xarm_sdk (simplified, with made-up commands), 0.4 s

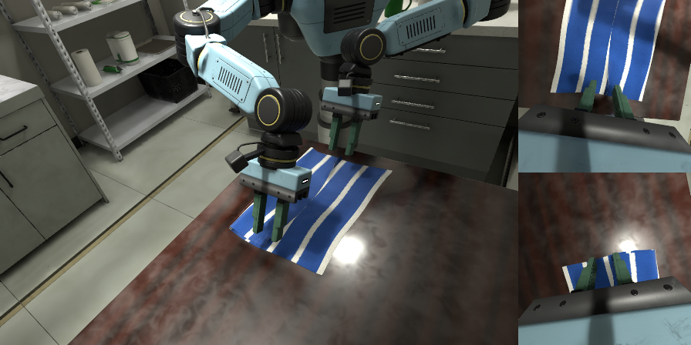R 638 -358 50, 33 -31 -89, -72 -70 -2, 30. L 456 -155 50, 27 -31 -91, -77 -64 -1, 30. Camera 1022 -373 493, -78 4 -63, 17 97 -15
right.set_servo_cartesian([637.7, -358.5, 50.2, -178.5, -27.2, -46.5])
right.set_gripper_position(233)
left.set_servo_cartesian([455.9, -155.5, 49.6, -179.4, -24.2, -50.3])
left.set_gripper_position(230)

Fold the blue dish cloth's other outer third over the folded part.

right.set_servo_cartesian([677.1, -307.5, 57.6, -178.6, -36.0, -36.1])
right.set_gripper_position(210)
left.set_servo_cartesian([498.4, -104.3, 56.2, -179.5, -24.2, -50.3])
